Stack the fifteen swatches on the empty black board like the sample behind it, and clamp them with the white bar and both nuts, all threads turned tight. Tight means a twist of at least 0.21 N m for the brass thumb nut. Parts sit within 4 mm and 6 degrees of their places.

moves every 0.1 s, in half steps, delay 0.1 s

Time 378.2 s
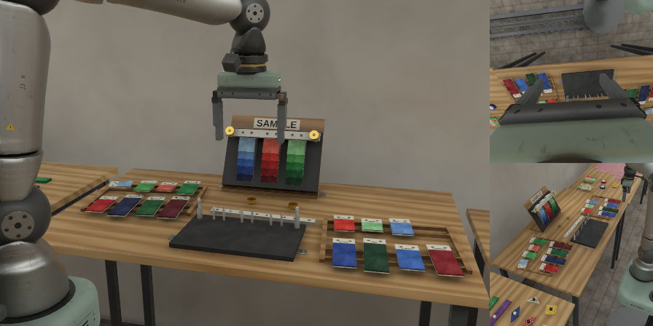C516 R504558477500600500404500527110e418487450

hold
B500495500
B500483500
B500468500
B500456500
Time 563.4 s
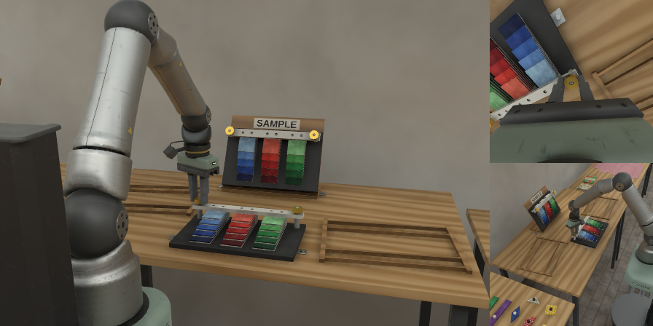C516 R470619557500600500431500572027e447504490

R500500502500616500500
R500500502500616500500
R500500502500616500500
R500500500500616500500
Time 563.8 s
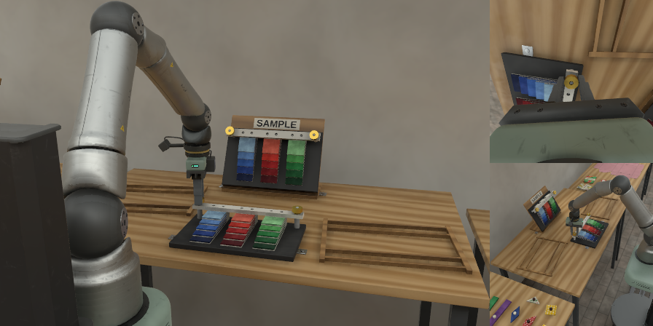C516 R470619557500600500513500599027e440505492

R500500500500618500500
R500500500500618500500
R500500500500616500500
R500500500500616500500
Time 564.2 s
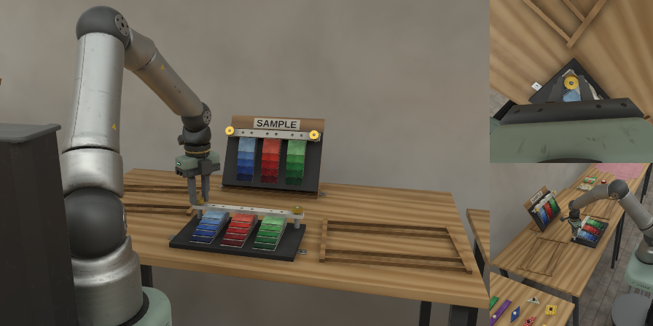C516 R470619557500600500586500551027e432507494

R500500500500616500500
R500500500500608500500
R500500500500566500500
R500500500500522500500
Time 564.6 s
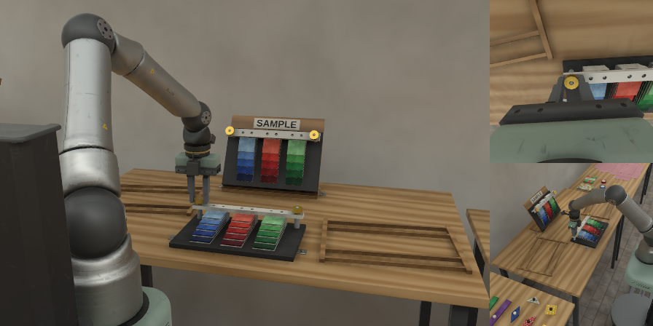C516 R470619557500600500595500467027e424511497

hold
hold
R500500500500500500510
R500500500500500500508
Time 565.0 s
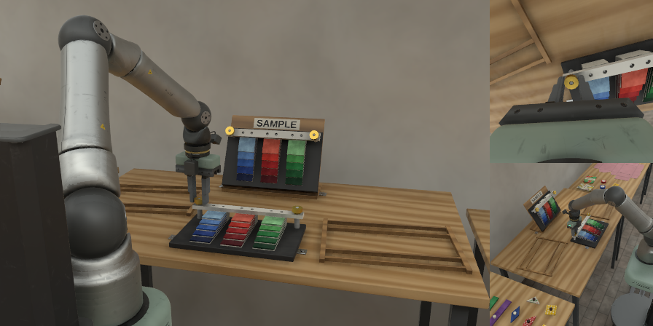C516 R470619557500600500591500458027e423511497

R500500500500492500500
R500500500500450500500
R500500500500406500500
R500500500500386500500
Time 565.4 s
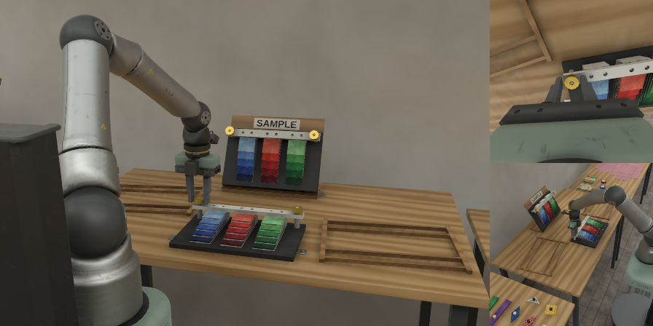C516 R470619557500600500596500474035e425510497

R500500500500384500500
R500500500500384500500
R500500500500384500500
R500500500500384500500
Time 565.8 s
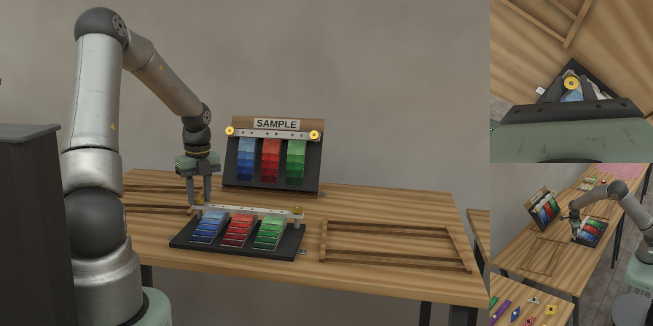C516 R470619557500600500582500558035e433507494

R500500500500384500500
R500500500500384500500
R500500500500384500500
R500500500500384500500
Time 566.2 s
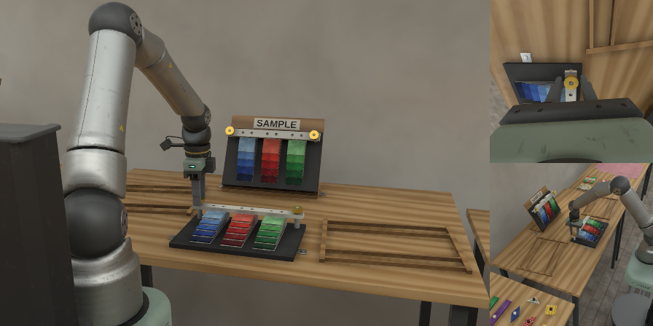C516 R470619557500600500506500600035e441505492

R500500500500384500500
R500500500500384500500
R500500500500384500500
R500500500500384500500
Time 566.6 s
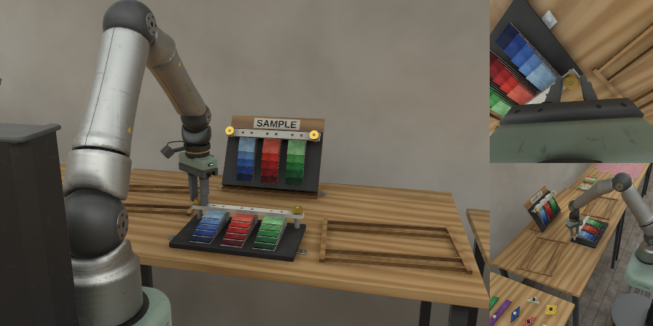C516 R470619557500600500425500567035e448504490

R500500500500384500500
R500500500500384500500
R500500500500382500500
R500500500500384500500
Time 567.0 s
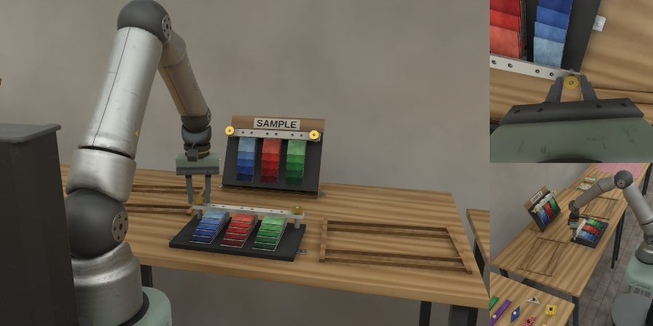C516 R470619557500600500401500483035e456504488

R500500500500384500500
R500500500500384500500
R500500500500384500500
R500500500500384500500
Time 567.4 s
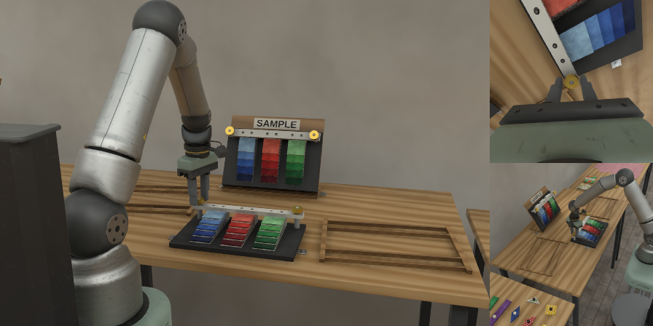C516 R470619557500600500452500412035e463505486

R500500500500384500500
R500500500502384500500
R500500500502384500500
R500500500500384500500
